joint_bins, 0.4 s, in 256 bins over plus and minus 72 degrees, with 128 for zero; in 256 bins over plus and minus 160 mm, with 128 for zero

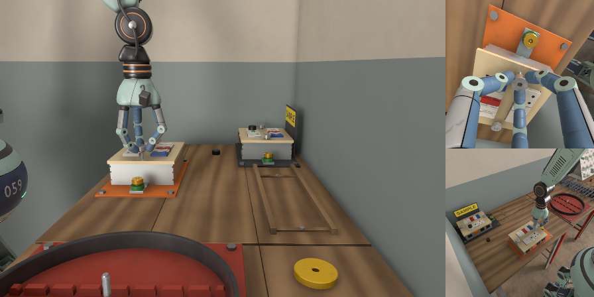R joints -4 17 131 0 25 -162, 343 29 94, 0 1 -100, -97 24 0, 19, tips 0 -17 146, 15 8 145, -15 9 145. Torso joints 288. Base. Camera 464 -718 271, 8 97 -24, 100 -8 0

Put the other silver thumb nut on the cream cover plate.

127 129 128 125 128 131 7 128 128 128 128 128 128 128 128 128 128 128 128 128
